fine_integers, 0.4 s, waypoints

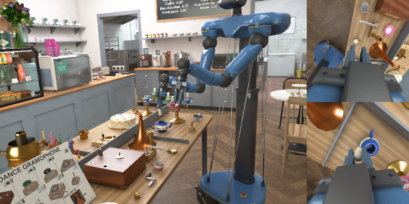R 524 -324 223, 24 -7 -97, -27 -96 1, 22. L 695 109 366, 20 -3 -98, 57 -81 15, 18. Base. Camera 1620 1229 709, -54 -81 -23, -82 57 -5
52409,-32361,22334,30479,-4159,3820,2222,69466,10874,36620,28860,9310,2827,1775,0,0,0

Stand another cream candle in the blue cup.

50145,-47521,24555,28796,-9382,4021,1864,69463,10865,36621,28866,9313,2829,1775,-11,-2,-4
